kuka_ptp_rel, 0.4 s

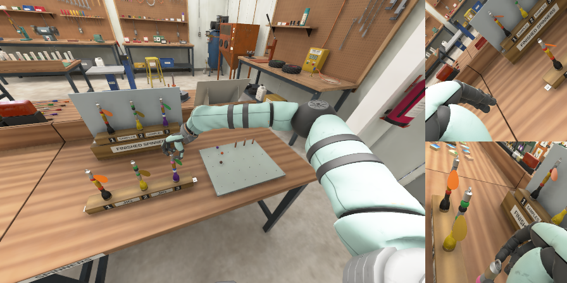R joints 97 52 -88 91 121 -44 24, 545 -32 161, -22 22 -95, 71 70 -1, 14, tips 14 21 91, 14 58 92, 5 36 63. L joints -35 84 81 132 131 -105 64, 308 402 318, 0 0 -100, -100 0 0, 81, tips 13 10 103, 18 -89 104, 3 -90 105. Torso joints 227. Base. Head -20 32. Camera 154 -30 549, 71 -29 -63, -34 -94 5

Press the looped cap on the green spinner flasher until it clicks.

R: GRIP(4.6)
R: SET_thumb({thumb_x 0.0, thumb_y 2.6, thumb_z 0.0})
R: SET_index({index_x 1.1, index_y -6.4, index_z 0.2})
